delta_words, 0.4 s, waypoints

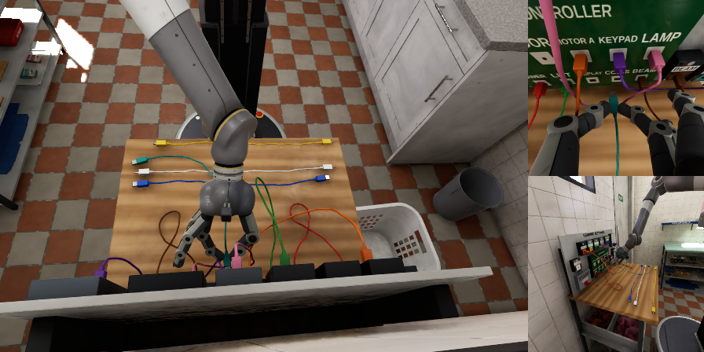R -11 666 163, 1 73 -68, -100 3 2, 10, tips 0 -21 176, 30 94 176, 0 13 177, -30 94 177. Camera 1565, 10 88 47, 99 -11 0

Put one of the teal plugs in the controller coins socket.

R right 6 down 11 near 22 tipaway 0 close 10t500516493i500500500m500476488r500500500
